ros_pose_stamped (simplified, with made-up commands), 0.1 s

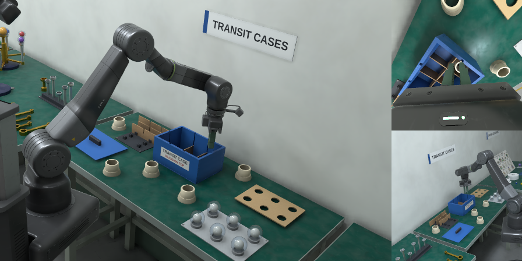R 542 -367 938, 0 1 -100, -89 -45 0, 12. Base. Camera -907 -827 1729, 84 31 -44, 39 -91 11
pose: {position: {x: 0.5424, y: -0.3672, z: 0.9378}, orientation: {x: -0.850, y: 0.526, z: 0.002, w: 0.004}}
gripper: {position: 0.0115}
base: {forward: 0.0000, left: 0.0000, turn_left: 0.000}

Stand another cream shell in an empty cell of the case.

pose: {position: {x: 0.5590, y: -0.4183, z: 0.9383}, orientation: {x: -0.851, y: 0.526, z: 0.002, w: 0.002}}
gripper: {position: 0.0208}
